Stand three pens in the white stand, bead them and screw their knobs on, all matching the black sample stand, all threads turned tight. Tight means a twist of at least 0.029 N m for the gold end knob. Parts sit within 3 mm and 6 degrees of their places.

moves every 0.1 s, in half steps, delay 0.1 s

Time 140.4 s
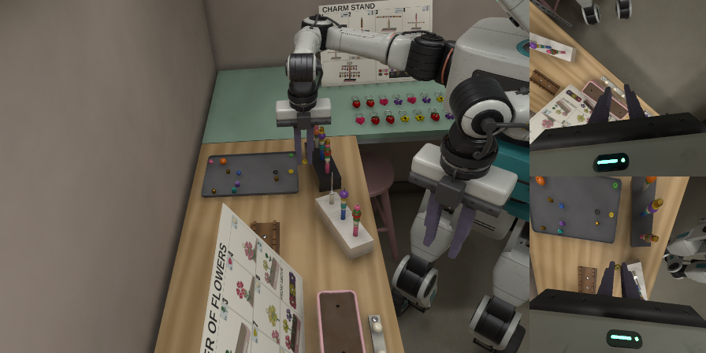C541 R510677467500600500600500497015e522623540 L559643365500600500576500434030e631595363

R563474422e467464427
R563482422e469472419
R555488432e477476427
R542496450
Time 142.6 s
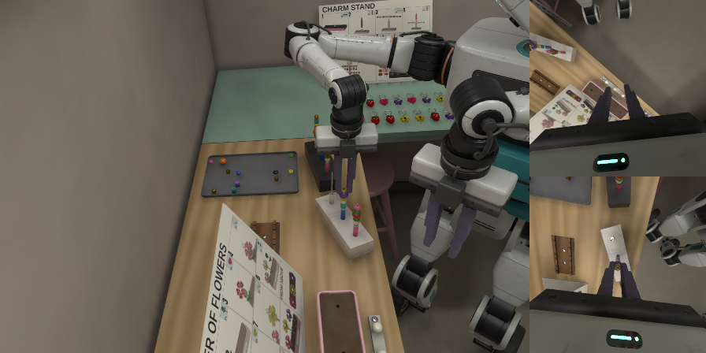C541 R530679441500600500600500497015e511616514 L559643365500600500576500434030e631596363

hold
hold
R500502500500500500510
R500502500500500500508
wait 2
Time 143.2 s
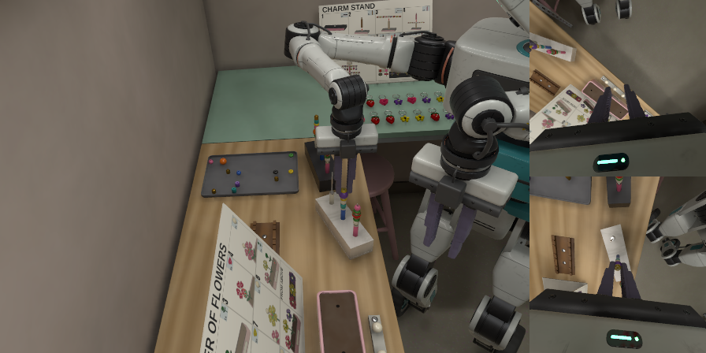C541 R530679441500600500600500497015e511616514 L559643365500600500576500434030e631596363

hold
R500500500
R500496500
R500476502
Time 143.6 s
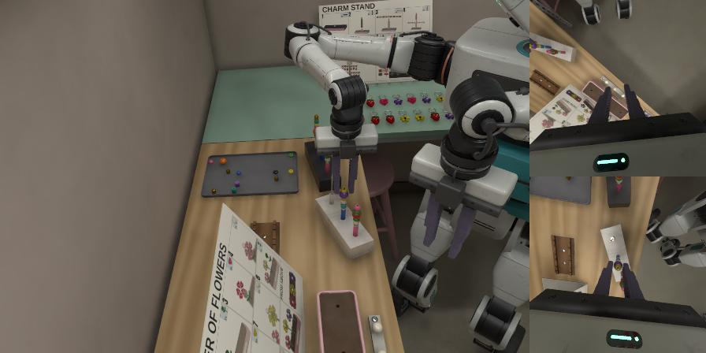C541 R530679441500600500600500497023e511616514 L559643365500600500576500434030e631596363

R498458506500502500500
R491458520500510500500
R485468535500522500500
R480482551500530500500
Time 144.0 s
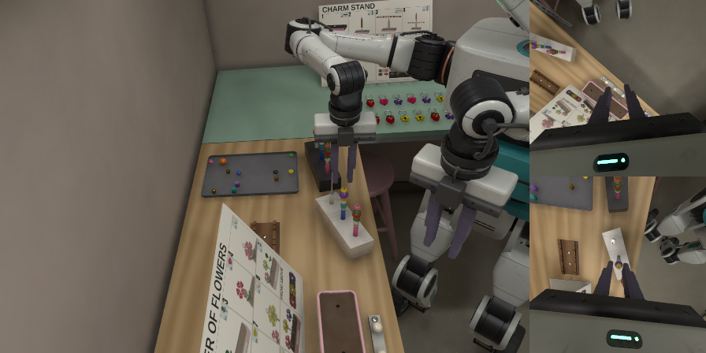C541 R528671445500600500599500489023e512615518 L559643365500600500576500434030e631596363

R478496561500534500500
R476502565502536500500
R474502565502538500500
R476502563500538500500
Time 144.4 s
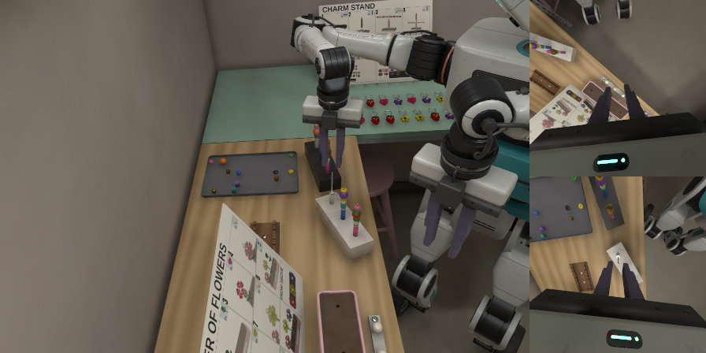C541 R523670459500600500593500462023e518619533 L558643365500600500575500434030e631596363

R476500563500536500500
R476500565502536500500
R476502565502536500500
R476502561502536500500
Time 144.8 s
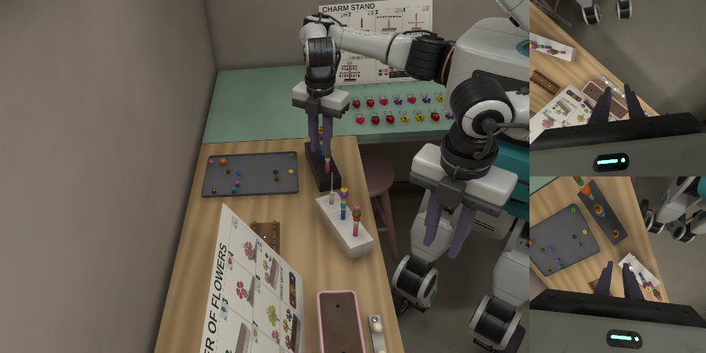C541 R517671473500600499579499438023e526624545 L559643365500600500576500434030e631596363

R476502559502536500500
R475508567502536500500e543526540
R473516573500536500500e550532546
R473532567500536500500e550528542
